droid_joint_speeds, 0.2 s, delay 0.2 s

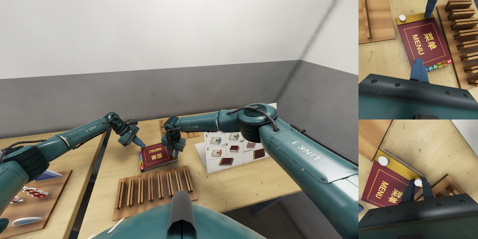R joints 82 -2 -116 63 -85 63 -93, 487 34 50, 0 0 -100, -37 -93 0, 20. L joints 58 40 -73 61 -71 72 -92, 524 210 67, -10 -59 -80, -98 17 -1, 0. Torso joints 485. Base. Head 1 40. Camera 114 1 603, 76 1 -64, 2 -100 0

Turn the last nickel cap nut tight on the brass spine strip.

[0.04, -0.02, -0.06, 0.00, 0.07, -0.03, 2.10, 1.00, 0.01, 0.01, 0.00, 0.01, 0.00, 0.00, 0.01, 1.00, -0.004, 0.000, 0.000, 0.00, 0.00, 0.00]
